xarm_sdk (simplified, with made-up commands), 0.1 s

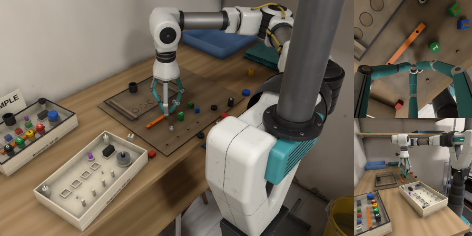R 458 -175 71, 0 0 -100, -98 -22 0, 11, tips 0 -10 199, 11 6 199, -11 7 199. Base. Camera -127 376 711, 54 -55 -64, -71 -70 0
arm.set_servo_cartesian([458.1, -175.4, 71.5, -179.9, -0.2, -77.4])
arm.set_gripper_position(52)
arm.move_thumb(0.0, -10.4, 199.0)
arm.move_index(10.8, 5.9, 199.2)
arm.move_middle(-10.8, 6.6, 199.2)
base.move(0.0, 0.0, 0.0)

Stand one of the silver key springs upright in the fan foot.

arm.set_servo_cartesian([440.6, -104.6, 77.3, -180.0, 0.1, -77.4])
arm.set_gripper_position(0)
arm.move_thumb(0.0, -6.1, 198.0)
arm.move_index(4.5, 2.6, 196.9)
arm.move_middle(-3.5, 1.8, 197.0)
base.move(-0.1, 0.1, 0.0)
